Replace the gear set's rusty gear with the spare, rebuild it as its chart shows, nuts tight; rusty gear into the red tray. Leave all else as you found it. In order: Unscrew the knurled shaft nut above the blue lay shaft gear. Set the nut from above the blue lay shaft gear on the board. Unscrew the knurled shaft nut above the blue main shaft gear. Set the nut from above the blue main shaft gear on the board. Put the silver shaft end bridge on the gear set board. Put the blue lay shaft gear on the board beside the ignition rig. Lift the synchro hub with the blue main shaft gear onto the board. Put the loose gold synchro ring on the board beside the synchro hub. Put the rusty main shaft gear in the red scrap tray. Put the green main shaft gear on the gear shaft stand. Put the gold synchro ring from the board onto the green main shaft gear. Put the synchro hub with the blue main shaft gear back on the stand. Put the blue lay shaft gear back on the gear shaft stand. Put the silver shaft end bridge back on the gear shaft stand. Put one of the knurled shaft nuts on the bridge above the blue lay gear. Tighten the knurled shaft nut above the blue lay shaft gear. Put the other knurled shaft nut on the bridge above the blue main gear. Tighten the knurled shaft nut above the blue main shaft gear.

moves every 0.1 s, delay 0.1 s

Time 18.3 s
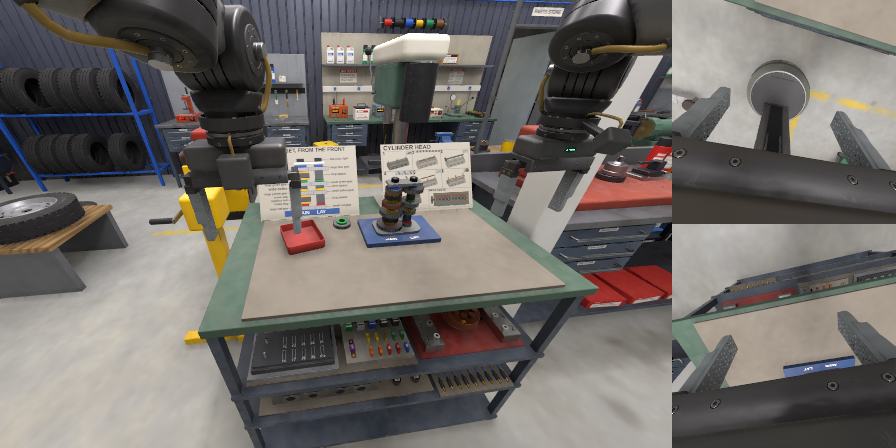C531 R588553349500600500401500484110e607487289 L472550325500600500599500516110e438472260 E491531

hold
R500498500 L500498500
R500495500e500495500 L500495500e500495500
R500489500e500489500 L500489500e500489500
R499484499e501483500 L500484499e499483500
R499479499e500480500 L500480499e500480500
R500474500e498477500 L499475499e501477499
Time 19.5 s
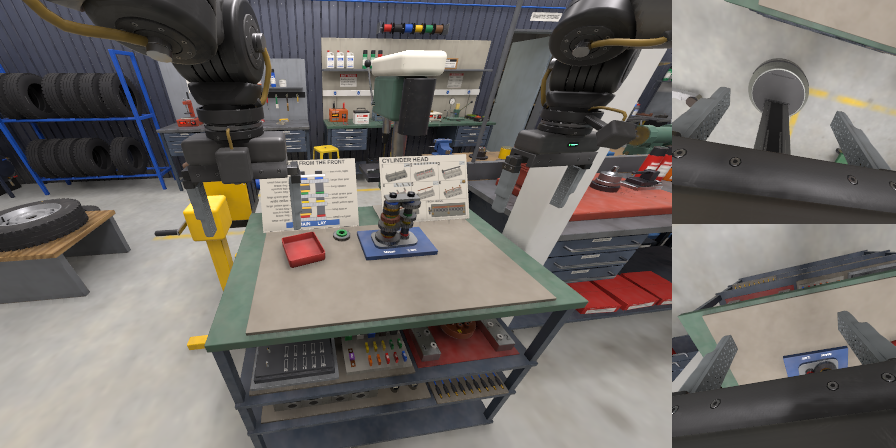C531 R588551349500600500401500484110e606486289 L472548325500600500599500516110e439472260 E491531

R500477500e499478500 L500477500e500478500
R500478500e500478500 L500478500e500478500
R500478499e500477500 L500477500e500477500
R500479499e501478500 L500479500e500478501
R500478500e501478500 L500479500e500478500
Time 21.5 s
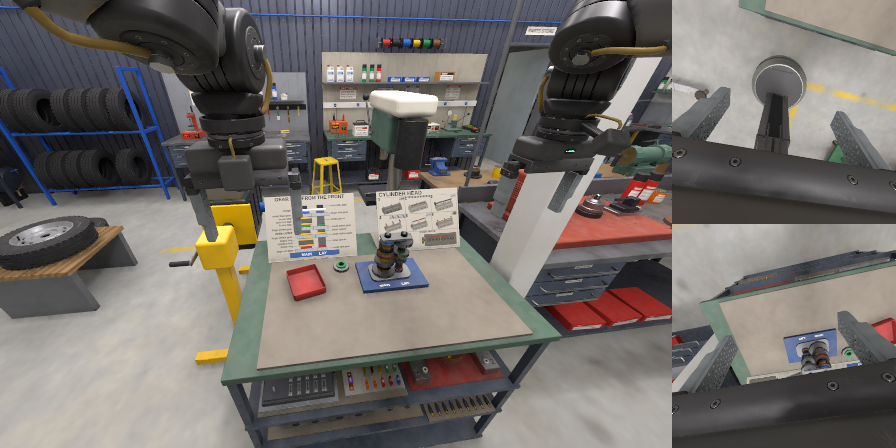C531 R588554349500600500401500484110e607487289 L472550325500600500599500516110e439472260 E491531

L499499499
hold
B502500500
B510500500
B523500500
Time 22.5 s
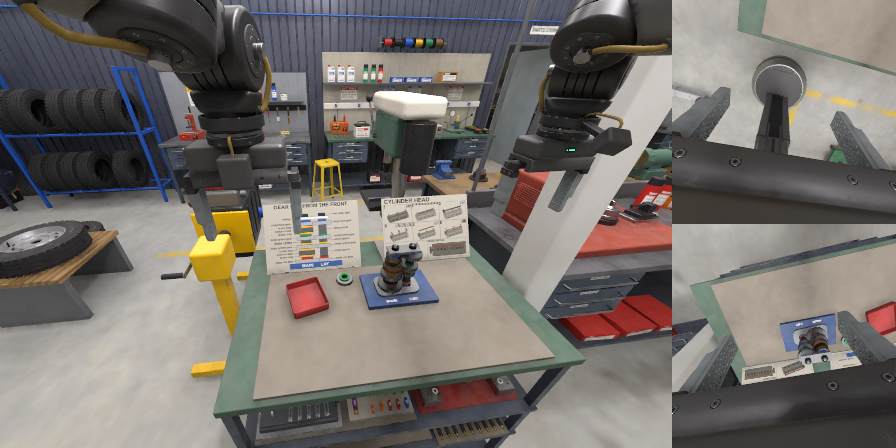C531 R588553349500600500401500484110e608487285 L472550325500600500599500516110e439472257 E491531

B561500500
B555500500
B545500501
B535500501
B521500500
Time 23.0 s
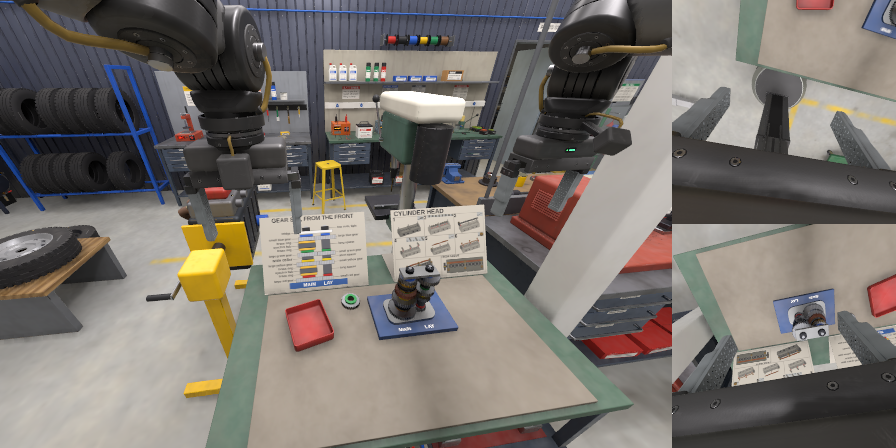C531 R588554349500600500401500484110e607487286 L472550325500600500599500516110e439472257 E491531

hold
hold
hold
hold
hold
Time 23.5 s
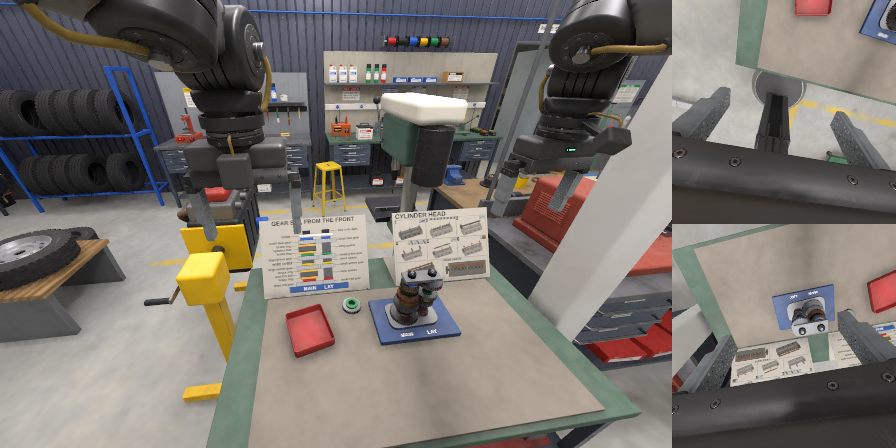C531 R588553349500600500401500484110e606487290 L472550325500600500599500516110e438472262 E491531

hold
hold
hold
hold
E499500
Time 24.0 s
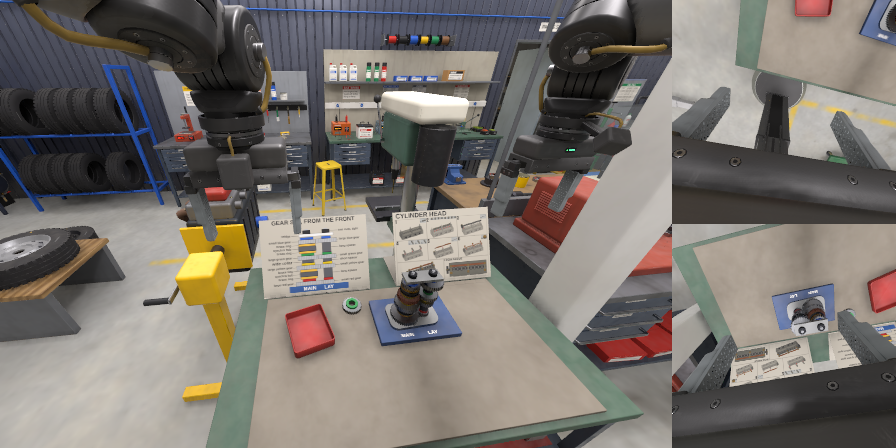C531 R588553349500600500401500484110e607487288 L472550325500600500599500516110e439472259 E491531

E485507
E458519
E428533
E409541
E411540
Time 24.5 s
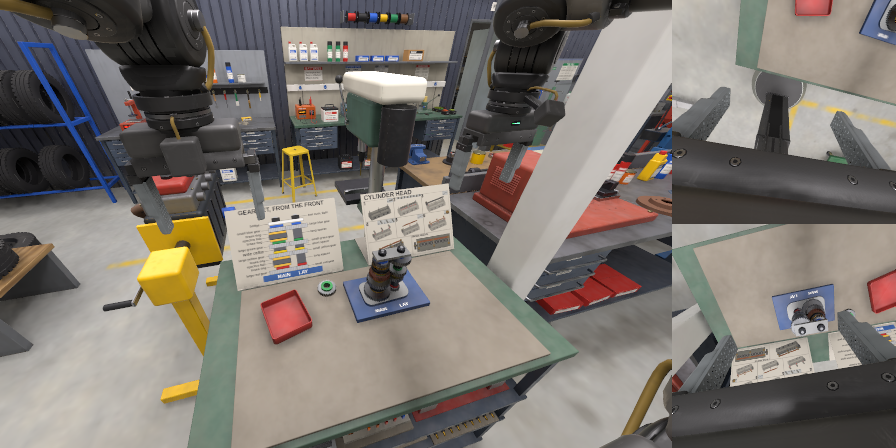C536 R565552363500600500406500467110e594485307 L455548318500600500594500534110e434470249 E481536

E436529
hold
hold
hold
hold
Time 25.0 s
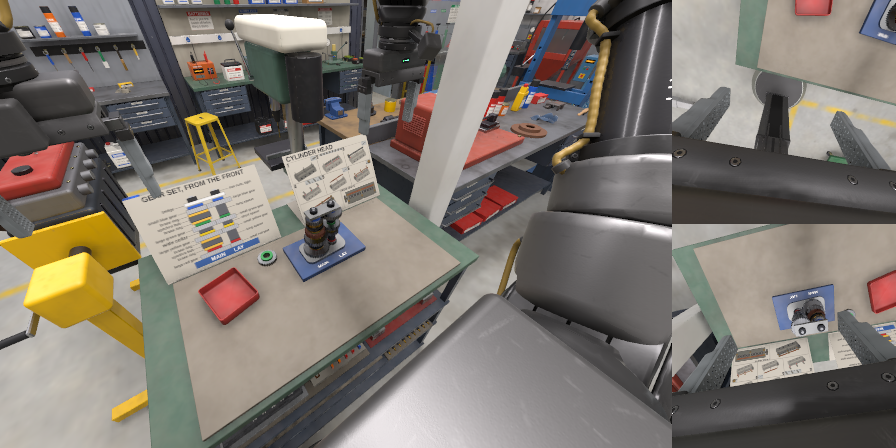C543 R526549376500600500418500443110e569483330 L432545304500600500582500558110e430468231 E465543

hold
hold
hold
R501500500
R503499501500501501500
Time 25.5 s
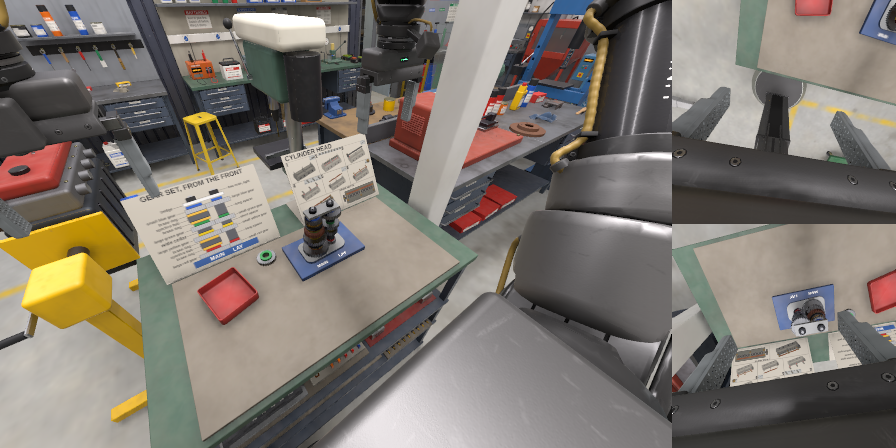C543 R526549376500600500418500442110e569482330 L432545303500600500582500558110e431468231 E465543

R507497503501502502500
R512496504501503503500
R518495505501504505500
R522494507502505506500
R527494508502505508500e530505492
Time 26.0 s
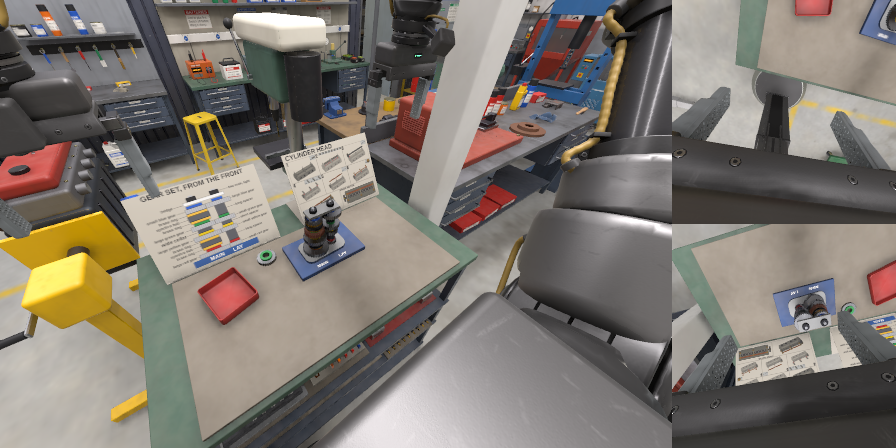C543 R532547378494600501416496446110e575483330 L432546303500600500582500558110e431468231 E465543

R530495509502506509500e534507491
R533497508502507510500e538511491
R535499509502508511500e542516491
R537502508501508513500e544521491
R537506508501508514500e545526491
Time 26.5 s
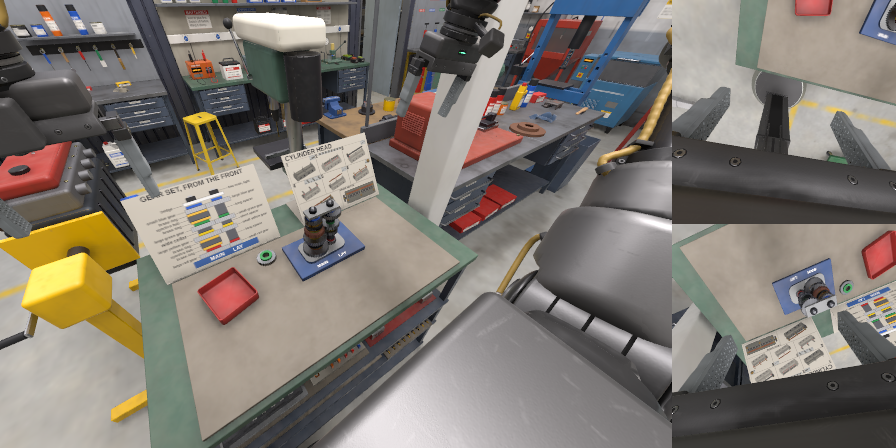C543 R548546383477597506412482456110e593489326 L432546303500600500582500558110e431468231 E465543

R536512508501507515500e545532492
R533516508500506516500e544538493
R528522508500506517500e542544495
R522527508499505518500e538550498
R513532508499504519500e533556502
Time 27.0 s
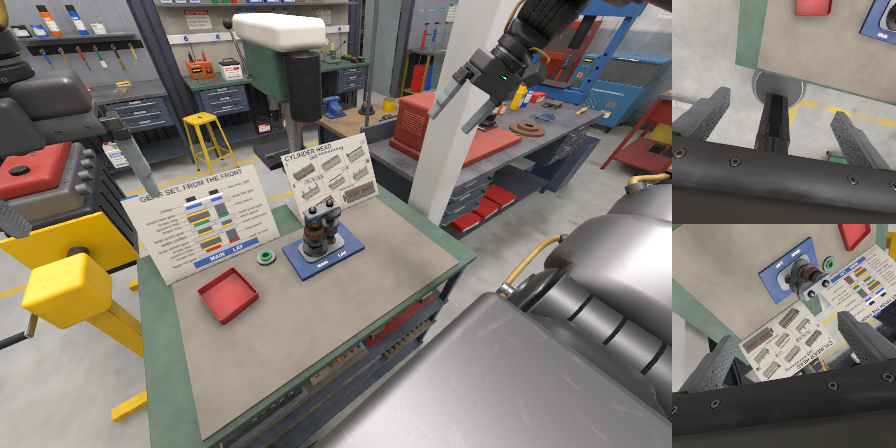C543 R564553387452587511416457466110e616506322 L432545303500600500582500558110e430467231 E465543

R503534509498502519500e526560505
R491536510498500519500e518563510
R478537511498498520500e509565515
R463535511498496519500
R450533510497494518500
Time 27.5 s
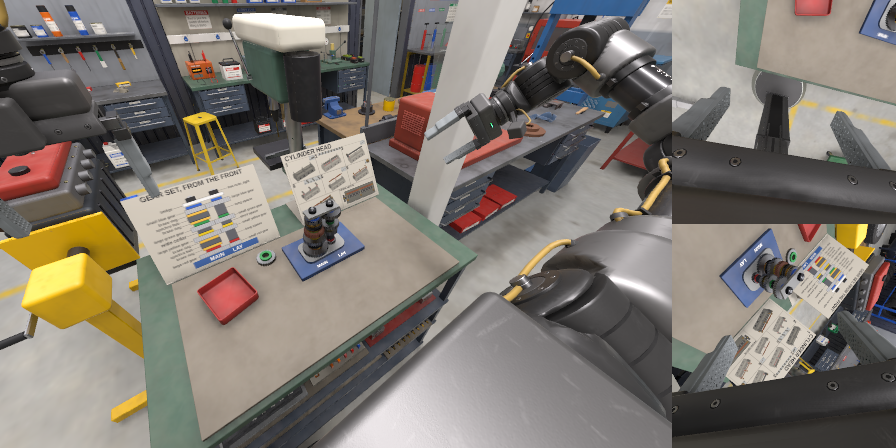C543 R561571392425565508436430469110e627537325 L432545303500600500582500558110e430467231 E465543

R439530508497492517500
R430530506495492514500e467555535
R420530503492491510500e456544538
R419534498489492505500e453532536
R420537493488492500500e448525535
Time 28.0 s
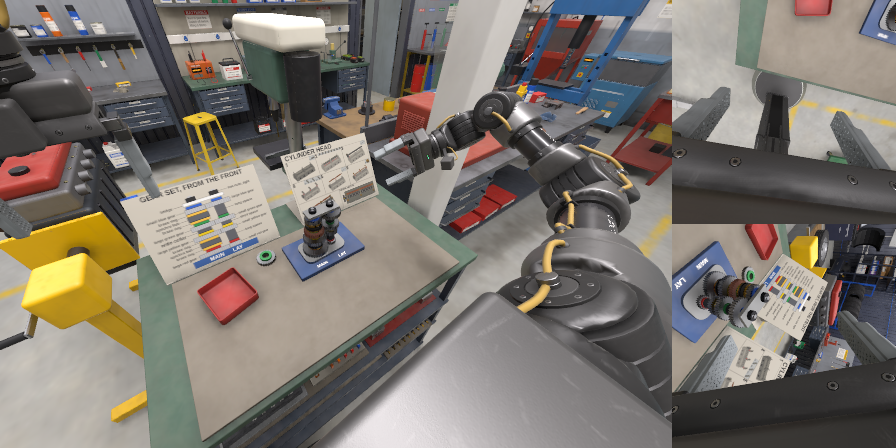C543 R527588394411545490459414470110e614565341 L432546303500600500582500558110e430467231 E465543

R427538489488494494500e450514530
R433537485489494490500e449506527
R439534483491494488500e449498525
R443532482493494486500e447493523
R449528484496495484500e448487519
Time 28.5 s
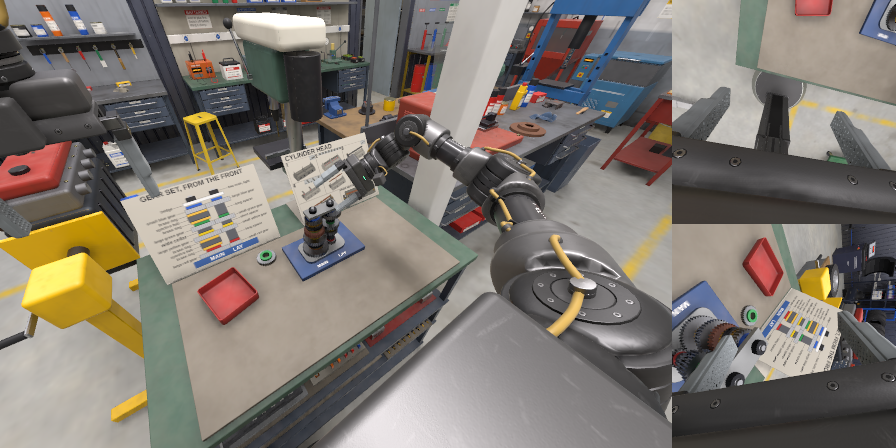C543 R491606388420553470451415481110e587572357 L432545303500600500582500558110e431468231 E465543

R453525484499496483500e448484518
R460521488502497482500e451478513
R468517492504498482500e453474511
R478513496505499481500e456470506
R488511501506500481500e460469503
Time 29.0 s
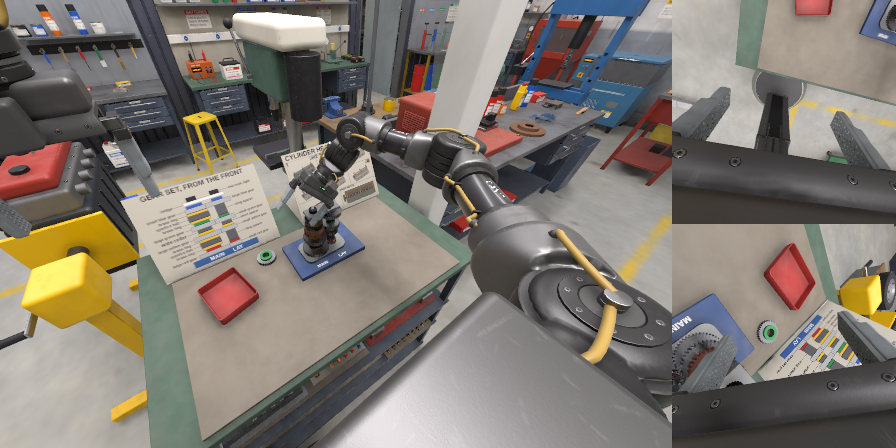C543 R470617382442574466429434477110e561563365 L432545303500600500582500558110e431468231 E465543

R496508506507502481500e465469501
R505505511507505481500e472469499
R512502515506507481500e475471498
R518499518506509482500e479471496
R521496519506510484500e482473495
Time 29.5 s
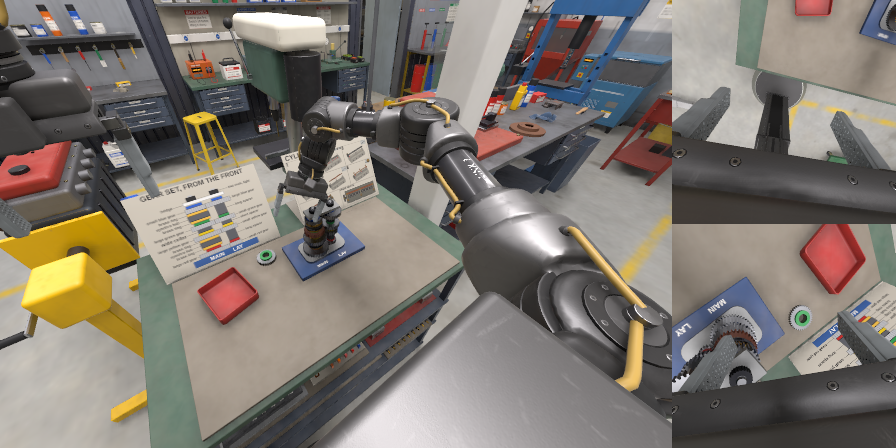C543 R472621387468592478410463478110e544547365 L432545303500600500582500558110e431468231 E465543

R524493519506511485500e487475495
R525490519505511486500e489479495
R524489519505511488500e490480495
R522489517505510489500e492483495
R520488515505509491500e493485496
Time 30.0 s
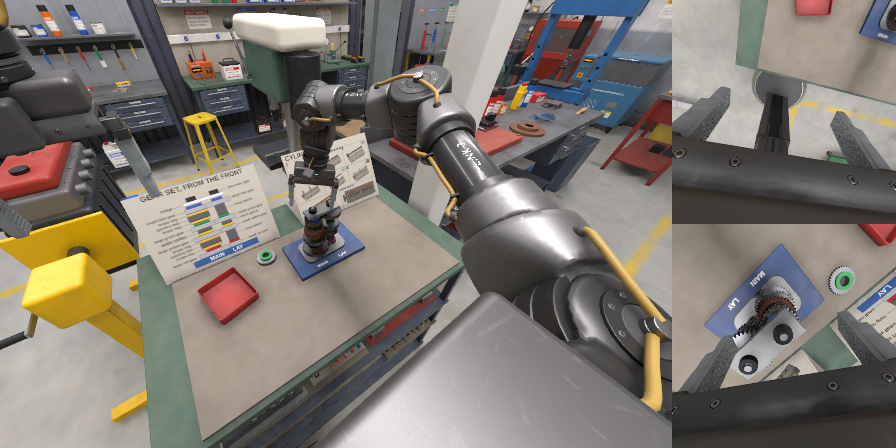C543 R483617396488599492401488494110e538535363 L432545303500600500582500558110e431468231 E465543

R517489513505508492500e495487496
R515490511504506494500e496488496
R511492508503505495500
R508494506502504497500
R504497503
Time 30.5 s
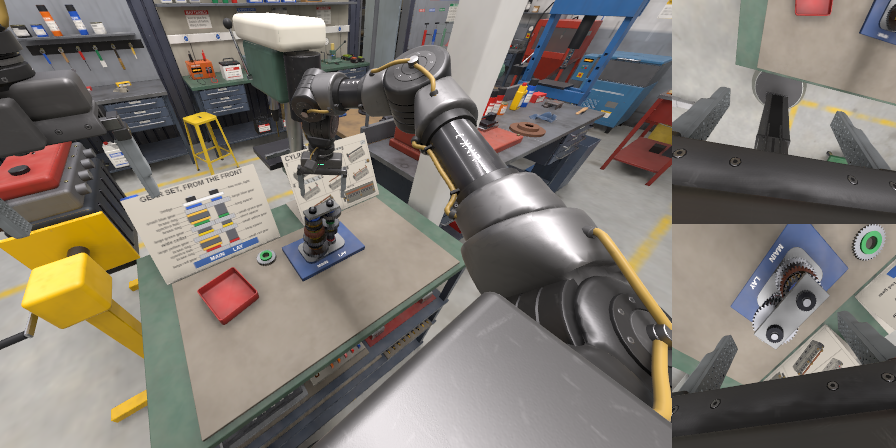C543 R491611402499600499400499505110e535529361 L432545303500600500582500558110e430468231 E465543

hold
hold
hold
R503506503500501499460
R506513507501502499460
R509521511501503500460
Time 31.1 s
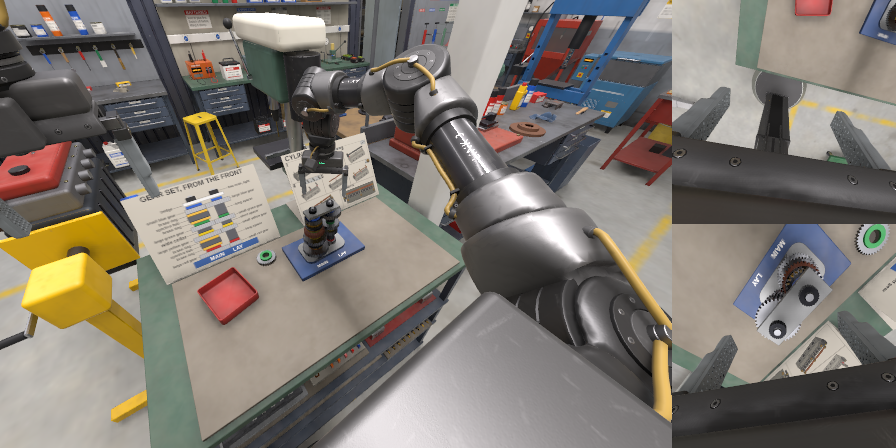C543 R492612403500600500400500507110e535529361 L432545303500600500582500558110e431468231 E465543

R510523514500503500460
R508521511500503500460
R504516506500502500469
R501515501
R500515499
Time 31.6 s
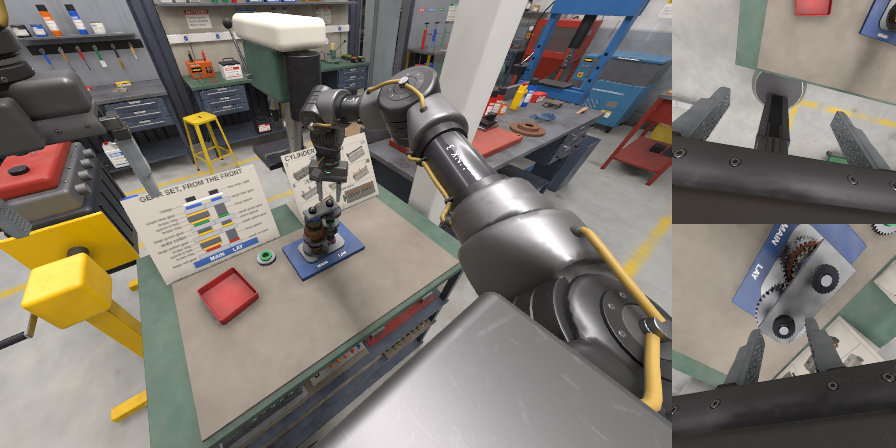C543 R496622408500600500401500511038e534536362 L432545303500600500582500558110e430467231 E465543

R500510499
hold
hold
R500500500
hold
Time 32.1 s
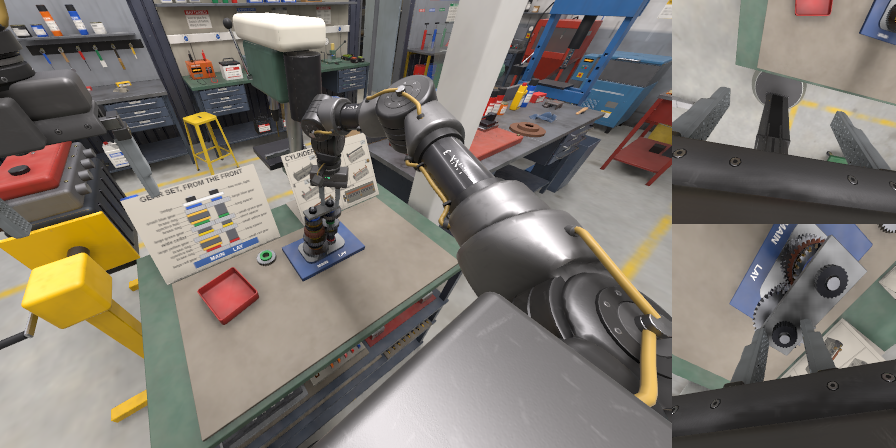C543 R496626408500600500401500512036e534539363 L432545303500600500582500558110e431468231 E465543

R500500499500500500464
hold
R500500500
hold
hold
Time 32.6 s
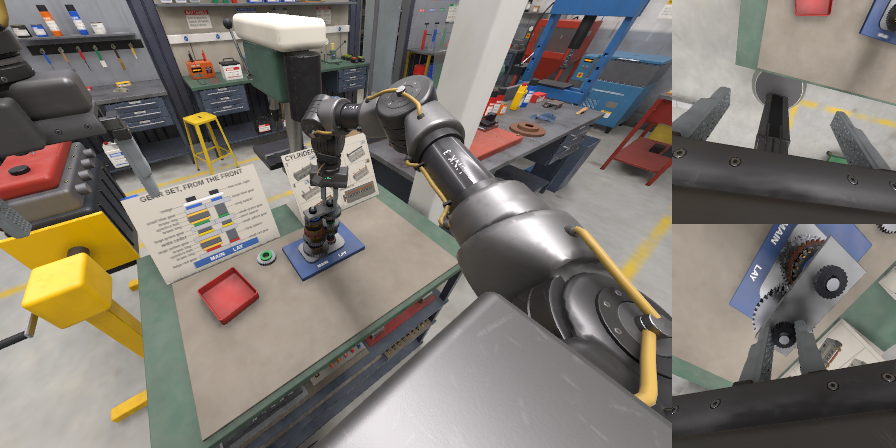C543 R496626408500600500401500511024e534539363 L432545303500600500582500558110e431468231 E465543

hold
R500500500500486500500
R500500500500462500500e501499500
R500500501500444500500
R500500501500437500500
R500500501500437500500e501496499
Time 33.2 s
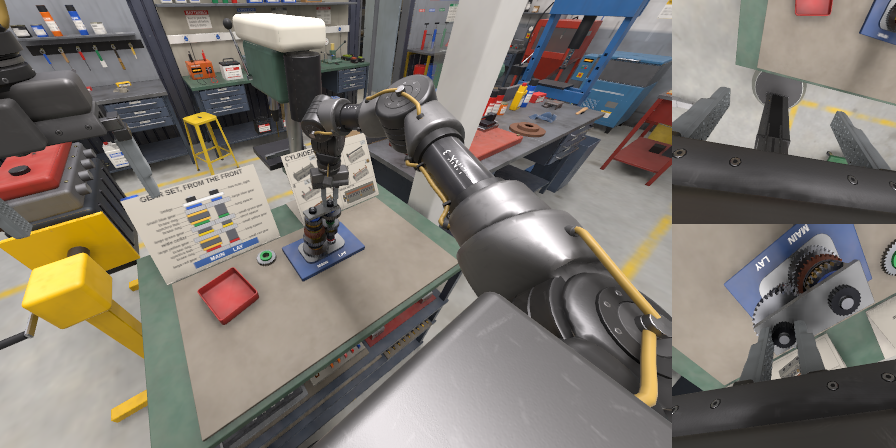C543 R496626408500600500405500467024e534539363 L432546303500600500582500558110e430468231 E465543

R499500500500436500500e502500500
R499500500500436500500e503504501
R499500500500437500500
R499500500500436500500e500500500
R499500499500435500500
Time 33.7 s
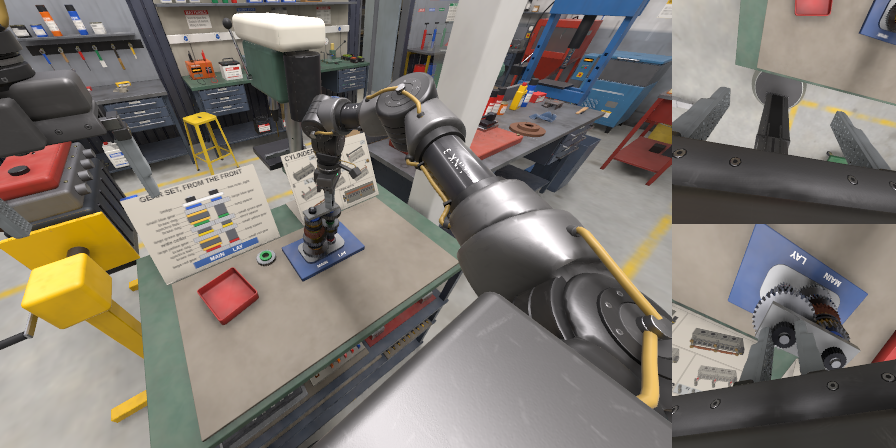C543 R496626408500600500487500401024e534538362 L432546303500600500582500558110e430468231 E465543

R499500499500437500500e501500500
R499500499500436500500e500501500
R499500499500436500500e500505501
R499500498500436500500
R499500498500436500500e500499500
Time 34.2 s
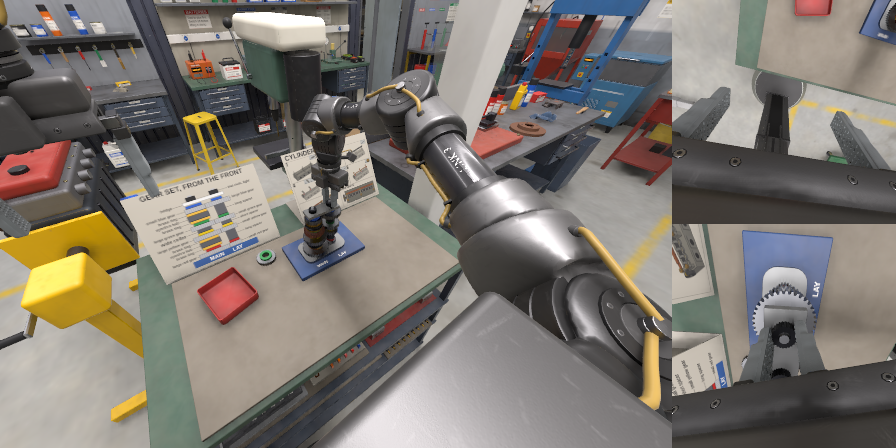C543 R496626409500600500584500446024e534538362 L432545303500600500582500558110e431467231 E465543

R499500498500436500500e500500500
R500499498500436499500e500501500
R500499498500436499500e500501500
R500500498500436499500e500501500
R500500498500437499500e500501500
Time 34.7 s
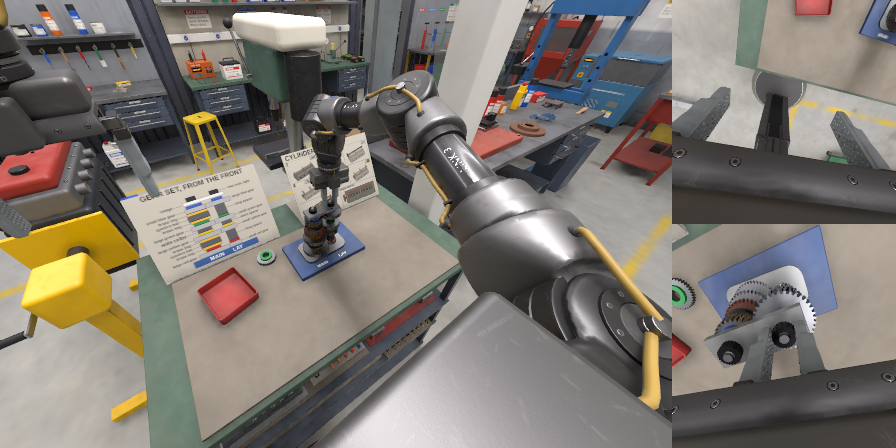C543 R496626409500600500585500553024e534538362 L432545303500600500582500558110e431467231 E465543

R501500498500437499500
R501500498500437499500e500500500
R501500499500436499500e501501500
R501499499500436500500e501500500
R501500499500436500500
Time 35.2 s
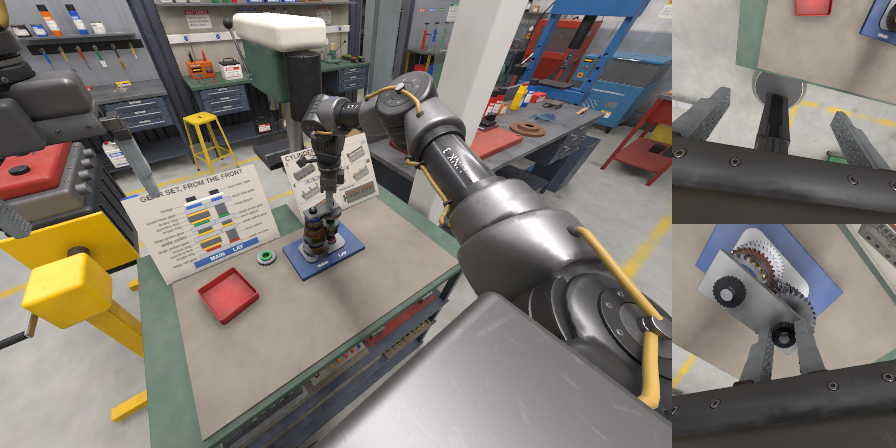C543 R496626409500600500490500600024e534538362 L432546303500600500582500558110e431468231 E465543

R501500500500436500500
R501500500500449500510e499492498
R501500500500473500500
hold
hold
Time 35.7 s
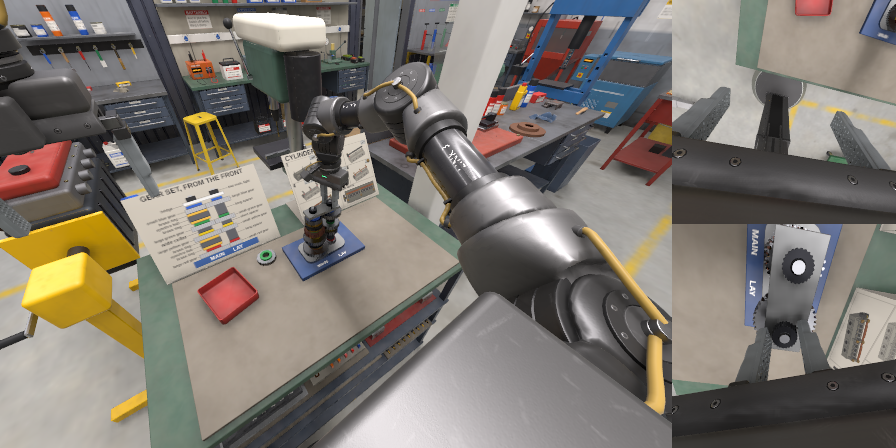C543 R496626409500600500416500554034e533535362 L432545303500600500582500558110e431468231 E465543

R500499500501514500500
R499499500501537500500
R500500499500556500500
R500500500500563500500
R500500500500563500500
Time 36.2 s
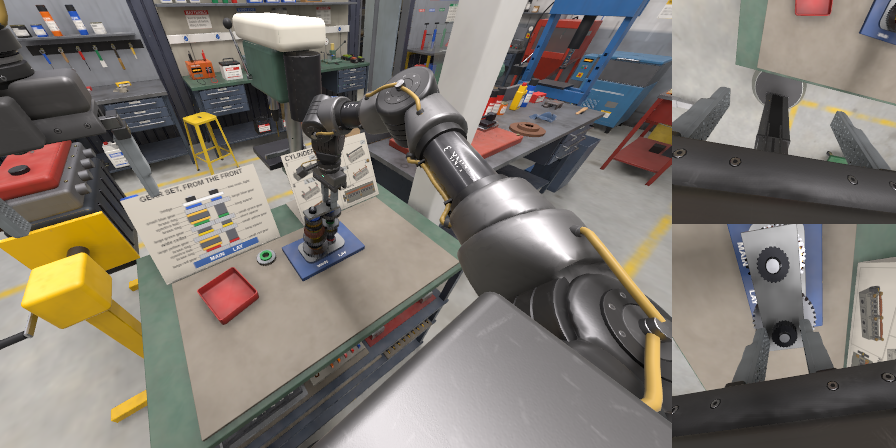C543 R496625409500600501447500585034e534537362 L432545303500600500582500558110e431468231 E465543

R500500500500563500500
R500500500500565500500e501507501
R500500500500564500500e500501500
R500500499500564500500
R500499499500564500500e502503501
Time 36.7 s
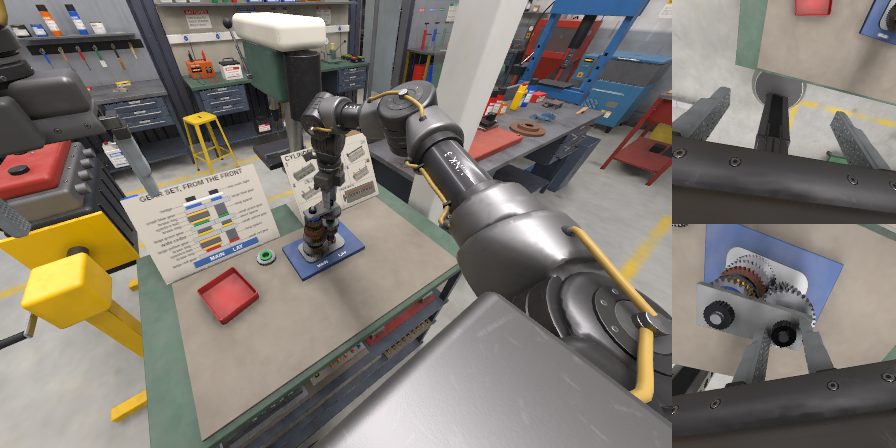C543 R496626409500600500552500585034e534541363 L432545303500600500582500558110e431467231 E465543

R500500500500564500500e501500500
R500500501500563500500e500496499
R500500500500564500500
R500499499500564500500e501499500
R500500499500564500500
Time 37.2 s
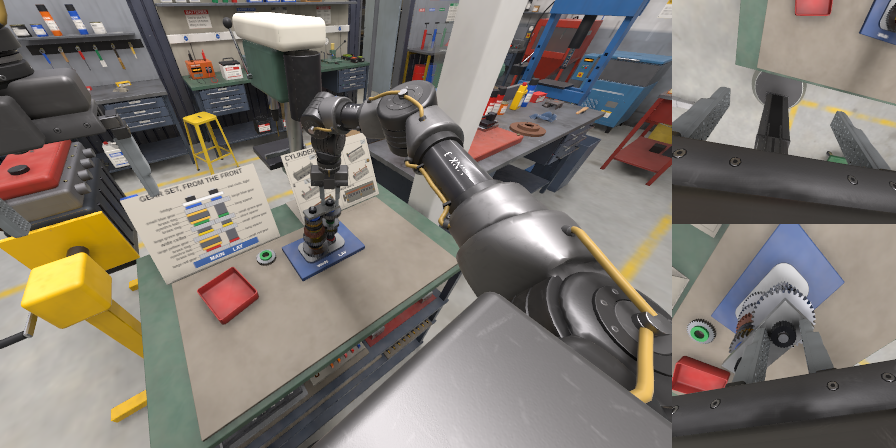C543 R496625409500600500599500490034e535541363 L432545303500600500582500558110e431467231 E465543

R499499500500563500500e501499500
R500500500500565500500e500499500
R500500500500563500500e501498500
R500500499500563500500e500500500
R500500499500563500500e500501500
